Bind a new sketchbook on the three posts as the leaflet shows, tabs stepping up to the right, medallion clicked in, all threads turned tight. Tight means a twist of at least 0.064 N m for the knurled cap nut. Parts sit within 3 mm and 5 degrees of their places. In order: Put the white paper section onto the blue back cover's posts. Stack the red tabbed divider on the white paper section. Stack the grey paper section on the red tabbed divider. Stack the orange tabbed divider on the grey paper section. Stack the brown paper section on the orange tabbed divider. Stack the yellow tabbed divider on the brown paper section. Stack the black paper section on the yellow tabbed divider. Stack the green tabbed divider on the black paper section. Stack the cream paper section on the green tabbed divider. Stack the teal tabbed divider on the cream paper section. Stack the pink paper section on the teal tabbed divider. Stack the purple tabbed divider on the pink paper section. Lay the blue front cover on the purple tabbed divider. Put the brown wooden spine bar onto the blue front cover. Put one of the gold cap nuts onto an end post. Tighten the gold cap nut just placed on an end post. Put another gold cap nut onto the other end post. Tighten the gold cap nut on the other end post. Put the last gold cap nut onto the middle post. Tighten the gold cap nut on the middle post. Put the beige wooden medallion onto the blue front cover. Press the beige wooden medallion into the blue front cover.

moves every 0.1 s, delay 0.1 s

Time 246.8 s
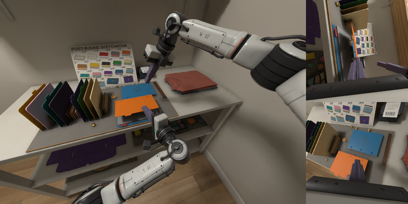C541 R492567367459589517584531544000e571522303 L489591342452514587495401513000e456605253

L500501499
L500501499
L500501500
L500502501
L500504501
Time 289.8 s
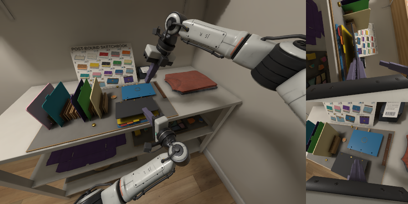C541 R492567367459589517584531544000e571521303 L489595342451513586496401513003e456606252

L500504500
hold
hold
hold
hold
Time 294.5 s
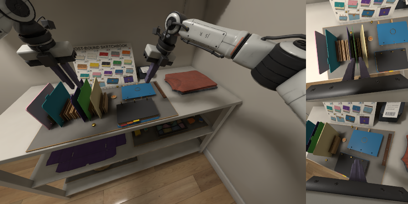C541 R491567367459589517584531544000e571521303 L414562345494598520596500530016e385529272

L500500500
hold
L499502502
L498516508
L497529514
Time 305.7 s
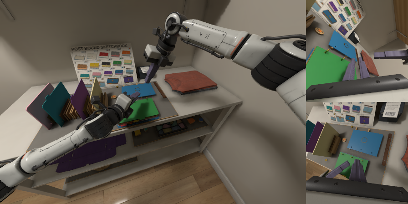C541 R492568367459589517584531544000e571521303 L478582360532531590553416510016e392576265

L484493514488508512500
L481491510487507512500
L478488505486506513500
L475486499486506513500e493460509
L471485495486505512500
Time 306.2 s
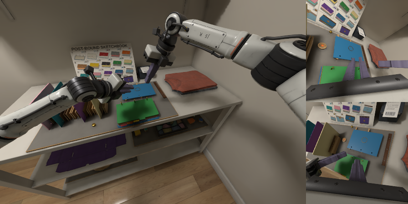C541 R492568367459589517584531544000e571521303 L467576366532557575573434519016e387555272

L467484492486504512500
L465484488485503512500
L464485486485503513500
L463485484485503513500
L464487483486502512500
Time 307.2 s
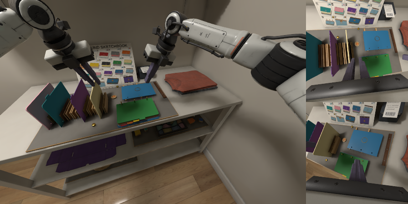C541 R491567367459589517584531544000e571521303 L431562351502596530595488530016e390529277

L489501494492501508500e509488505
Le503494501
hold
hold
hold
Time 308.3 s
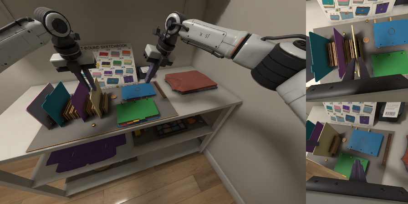C541 R492567367459589517584531544000e571521303 L425574354494598519596500530016e393532279

L499505501
hold
L501500500500500500484
hold
hold
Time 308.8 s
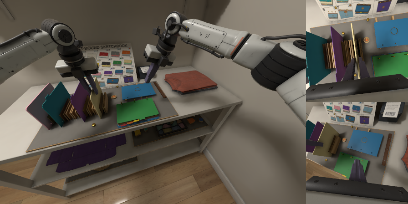C541 R492567367459589517584531544000e571521303 L425577354494598520596500530013e392533279

hold
hold
hold
L500489501501500500500
L500477501503500501500
L499463501506500502500e499482497
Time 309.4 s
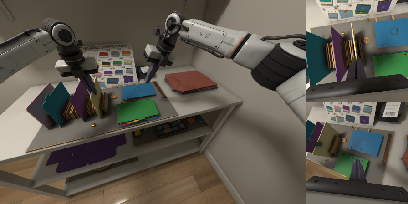C541 R492567367459589517584531544000e571521303 L425574355493598521596500530003e393531279

L499456503510499502500e496481494
L501461504513497497500e490489490
L504472506514495492500e485497486
L504483507514494489500e483504485
L505490508515494488500e482512485
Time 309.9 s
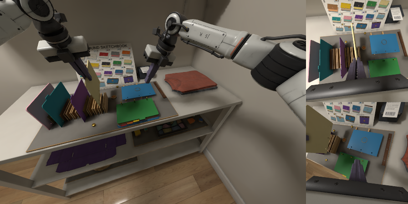C541 R492567367459589517584531544000e571521303 L426556357497591541593488534003e387526273

L505498507515494488500e481516483
L505505507514494489500
L506510507514494489500
L508514507514494489500
L510517506514493489500
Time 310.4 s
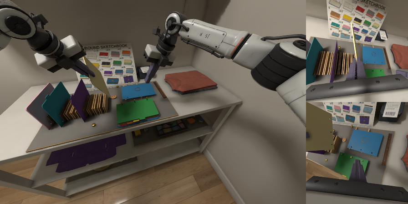C541 R492567367459589517584531544000e571521303 L429557361509576565583459537003e377536264

L512520505514493488500
L515523504514493489500
L516525503514493489500
L518525504513492489500
L519524505513491489500
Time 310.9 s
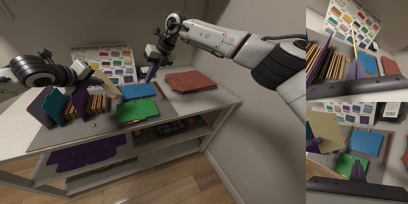C541 R492567367459589517584531544000e571521303 L436569363512554584567433533003e374549257

L519522506513491490500
L518520506513491490500
L520515503513489490500e519534510
L523510499512488490500
L528507493511488490500
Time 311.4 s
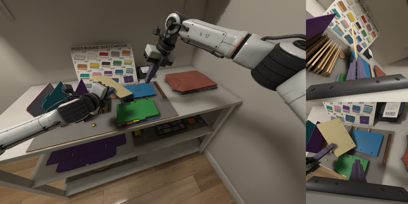C541 R492567367459589517584531544000e571521303 L447580366503530595546415526003e384568262

L532506488511487490500
L537504482510486490500e549537518
L540502478508485491500e557533518
L542502475507485491500e566536510
L542504473506485490500e574542496
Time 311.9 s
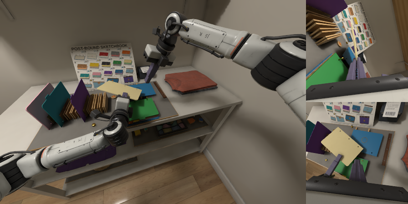C541 R492567367459589517584531544000e571521303 L467583357481515597523405519003e412588270

L539504473505484490500e578540484
L536503475504484490500e579531477
L530502478504484491500e572520475
L523502482503486491500e561510477
L513506490502492494500e535506482
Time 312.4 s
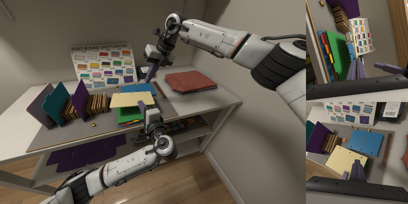C541 R491567367459589517584531544000e571521303 L486585343455513588500401515003e453603259

L504510496e512505487
L500509500e502505490
L500505501e502504492
L500502500
L500501500
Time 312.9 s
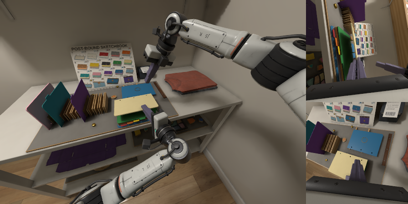C541 R491567367459589517584531544000e571521303 L488589342452514586495401514003e456605254

hold
L500500500
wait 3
L500502500500499501500
L501503500
L501503500
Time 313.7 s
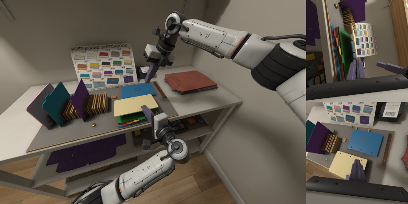C541 R492567367459589517584531544000e571521303 L488590342451514586496401514003e457605254

L500503500
L500502499
hold
L500501499500500500500
L500501499
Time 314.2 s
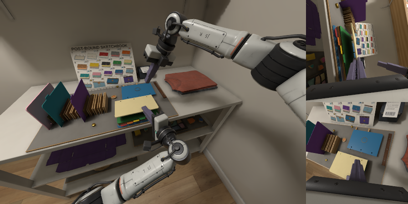C541 R492567367459589517584531544000e571521303 L488591342451514586496401513003e456605253

L500502500
L499502501
L499503501
L500505500
L500504500
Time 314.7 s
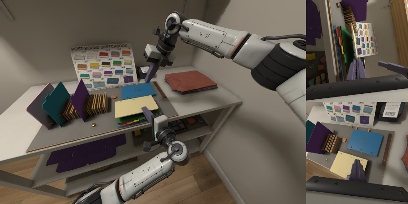C541 R492567367459589517584531544000e571521303 L488592342451513586496401513003e456606253

hold
hold
L501499502
L501498503
hold
hold
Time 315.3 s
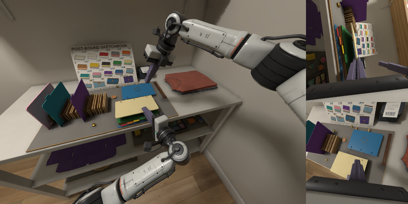C541 R492567367459589517584531544000e571521303 L488592342451513586496401513003e457605253

L500500500
L499500499
L499500498
L499499497
L498500497
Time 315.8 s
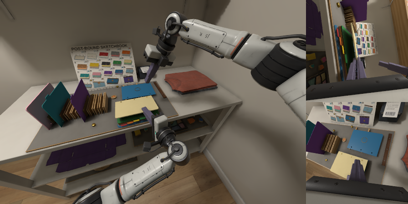C541 R492567367459589517584531544000e571521303 L488593341452514586496401513003e456606253

hold
hold
L500500500
L500501501
L500501502
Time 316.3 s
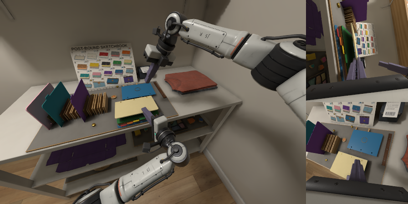C541 R492567367459589517584531544000e571521303 L488593341451513586496401513003e456606252

hold
hold
L500504500
L500507500500500500513
L500506501
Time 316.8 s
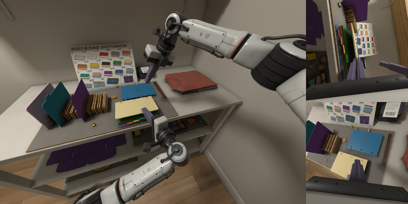C541 R492567367459589517584531544000e571521303 L488594342451514586496401513003e456606252

hold
hold
hold
hold
hold
hold
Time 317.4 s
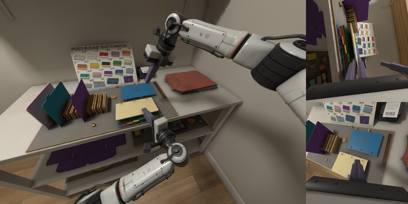C541 R492567367459589517584531544000e571521303 L488595342451514586496401513016e456606252

hold
hold
L504499494e499498504
L507499488e500498503
L508499484e500499502
L508500483e502500500
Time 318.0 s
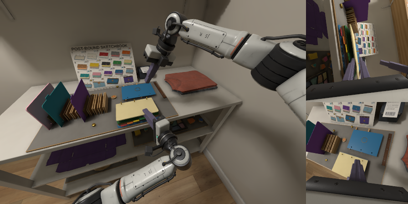C541 R491567367459589517584531544000e571521303 L490595337451513586496401513016e456606253

L506499485e502500500
L504497487e500499501
L499492490e498499502
L494488494500501501500e495501501
L489484497500507504500e480506496
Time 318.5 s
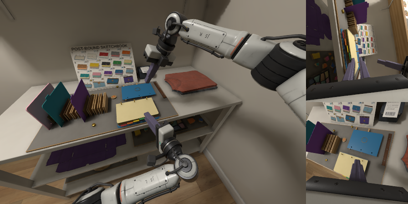C541 R491567367459589517584531544000e571521303 L491591331452513587497401513016e455606253

L483483499500513507500
L476486505500516509500
L471491512499516509500
L467496520499516509500
L465499526498516509500e427482501
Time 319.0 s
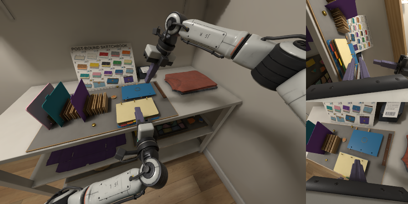C541 R491567367459589517584531544000e571521303 L478586336477509597516402513016e426606252

L464500531496516509500e428472503
L465500535495516510500e434466502
L468500538493515509500e442461503
L470499539491515509500e452457505
L474496537490514510500e461456508
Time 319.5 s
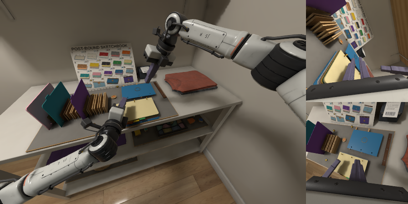C541 R492567367459589517584531544000e571521303 L459585355504519598537408516016e392587254

L478493533490512510500e471457512
L483487527489511510500
L486482520488510511500
L487477512487509512500
L485473506486508511500
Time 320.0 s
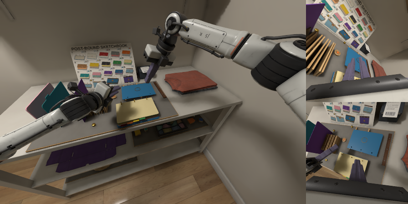C541 R492567367459589517584531544000e571521303 L450577368516541590559423524016e381564261

L479470499486508511500
L472469493485507511500
L466472487485507511500
L461476482485507510500
L457481478484506510500
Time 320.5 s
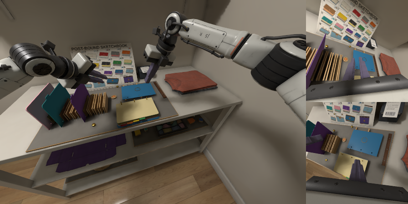C541 R491567367459589517584531544000e571521303 L433561364516566573576444533016e376545262

L456485475484506511500
L454491473485506511500e493480492
L452496473485506510500
L451502472484505510500
L451507472484505510500
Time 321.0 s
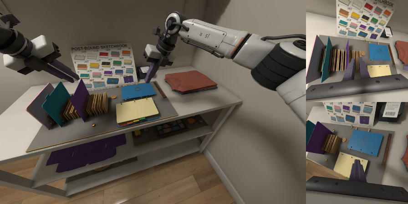C541 R492567367459589517584531544000e571521303 L407556349509586550588470536016e373536257

L452511473484505511500
L454512475484506511500
L460512478484506511500
L468510481485505510500
L483506489491503507500
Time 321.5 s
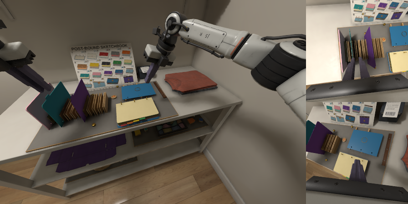C541 R492567367459589517584531544000e571521303 L385561336496597523595497530016e373533257

hold
L499500500
hold
L500503502
L498516508
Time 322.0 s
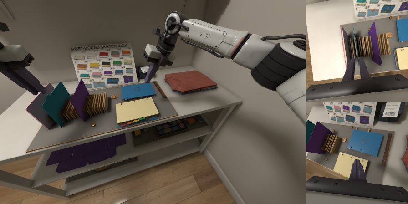C541 R492567367459589517584531544000e571521303 L383562335494598520596500530016e374533258

L496529514
L496534513e500508501
L498529509
L499516504
L500506501
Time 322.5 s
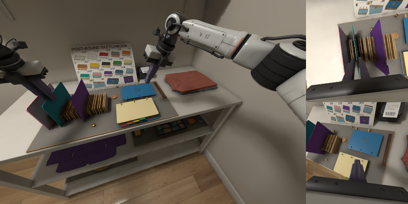C541 R491568367459589517584531544000e571521303 L382577341493598520595500530016e374538258

hold
L500499500500500500484
hold
L500500500
hold
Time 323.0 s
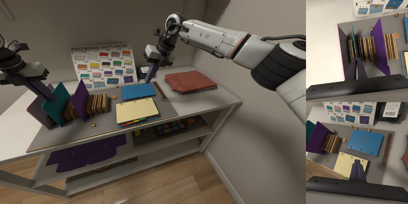C541 R492568367459589517584531544000e571521303 L382577341493598520595500530001e374538258

hold
hold
L500490500501500500500
L500477501503500501500
L500463502506500502500
L500455502510499502500
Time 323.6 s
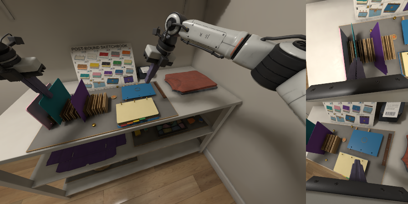C541 R492568367459589517584531544000e571521303 L382568341492597524596501530001e374535258

L500449504515499501500
L500446505517498499500
L501447505518498498500e494489486
L503450506519498497500
L507455508519498496500
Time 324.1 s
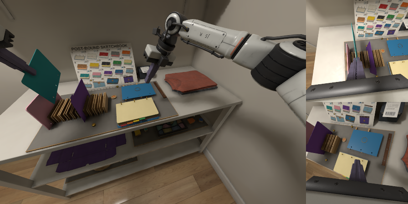C541 R492567367459589517584531544000e571521303 L382539344492584553594490531001e371529252

L512461511518498496500
L519471514518498495500
L525480517518498494500
L531492519518498494500
L537503522517499493500
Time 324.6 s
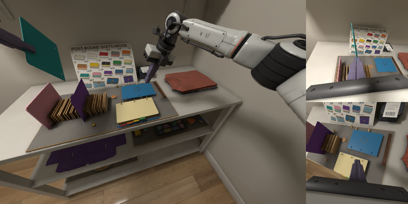C541 R492567367459589517584531544000e571521303 L394525352496562578591470529001e369532249

L541512522517499492500
L543518521517499491500
L543522518517499490500e500516498
L544525515516499489500
L544527511515499488500
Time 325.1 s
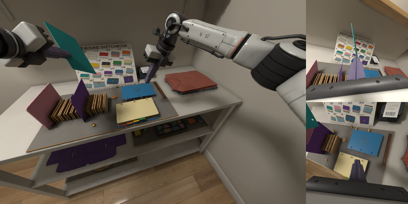C541 R491568367459589517584531544000e571522303 L417536363501535594583448518001e369542249

L543529508514499487500
L542528505513498486500
L542529502511497486500e517536519
L541530499510496485500e522540519
L539530496510495485500e529546518
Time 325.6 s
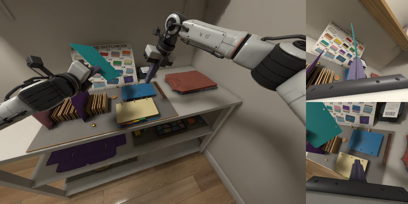C541 R492567367459589517584531544000e571521303 L440552365503512599566425508001e377560257

L538530492510493485500e536549517
L538530489509491485500e543550515
L538528486507490486500e550547513
L538526483505489486500e556543511
L538525481504488486500e560538508
